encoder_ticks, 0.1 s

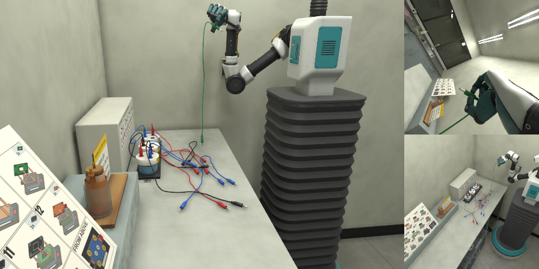R joints 45 10 136 82 -86 -26, 408 -14 538, 47 67 -57, -20 71 67, 0, tips 19 35 106, 19 56 107, 6 45 62, -11 43 56, -23 41 51. Torso joints 452. Base. Camera 605 1183 512, -12 -94 -33, -99 13 0
2555,2158,3597,2980,1069,1747,0,19,35,106,19,56,107,6,45,62,-11,43,56,-23,41,51,452,0,0,2048

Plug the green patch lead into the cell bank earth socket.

2555,2158,3597,2979,1068,1747,0,19,45,102,21,45,100,6,45,62,-11,43,55,-22,41,51,452,0,0,2048
